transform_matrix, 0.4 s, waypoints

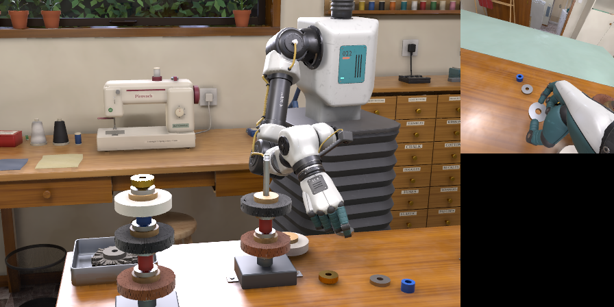R 569 -286 67, 12 39 -91, 96 -30 0, 21, tips 17 22 106, 17 71 108, 6 44 63, -10 42 57, -22 42 52. Base. Camera 1610 -899 551, -92 31 -25, 32 95 0
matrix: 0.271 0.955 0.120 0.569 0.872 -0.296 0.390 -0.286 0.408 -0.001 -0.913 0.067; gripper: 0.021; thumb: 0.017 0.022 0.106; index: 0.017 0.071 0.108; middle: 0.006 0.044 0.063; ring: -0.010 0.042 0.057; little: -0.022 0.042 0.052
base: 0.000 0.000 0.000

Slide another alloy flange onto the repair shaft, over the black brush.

matrix: 0.272 0.954 0.123 0.570 0.872 -0.298 0.389 -0.291 0.408 0.002 -0.913 0.170; gripper: 0.006; thumb: 0.018 0.035 0.102; index: 0.019 0.058 0.103; middle: 0.006 0.045 0.063; ring: -0.011 0.043 0.056; little: -0.021 0.041 0.052
